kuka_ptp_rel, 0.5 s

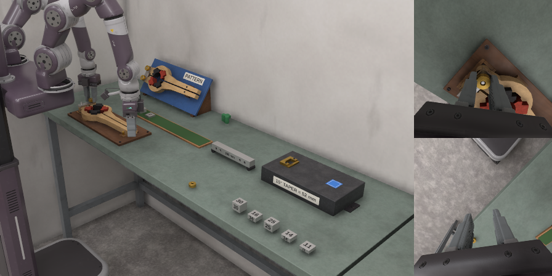R joints 59 20 25 122 -1 13 -20, 208 -433 193, -1 1 -100, 61 79 0, 38. L joints 5 40 42 87 0 12 -152, 413 216 68, 0 0 -100, 53 -85 0, 26. Torso joints 866. Base. Camera -688 -1811 961, 60 66 -44, 74 -67 0

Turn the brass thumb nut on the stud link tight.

L: PTP_REL {A1 0.07, A2 0.05, A3 -0.04, A4 0.02, A5 0.43, A6 -0.02, A7 -8.12}
L: GRIP(0.0)
